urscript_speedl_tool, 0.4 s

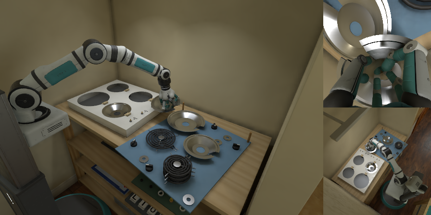R 64 659 1101, 19 98 6, -73 10 68, 13, tips 0 -17 150, 26 -8 109, 4 12 147, -8 11 147, -26 -8 108. Base. Camera 761, 1 51 86, 100 -2 0

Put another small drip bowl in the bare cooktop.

speedl(in_tool([-0.039, 0.275, -0.036, 0.01, 0.18, -0.05]), a=5)
rq_move(255)
set_thumb([0.000, 0.000, 0.000])
set_index([0.000, 0.000, 0.000])
set_middle([0.000, 0.000, 0.000])
set_ring([0.000, 0.000, 0.000])
set_little([0.000, 0.000, 0.000])
set_base([0.000, 0.000, 0.000])
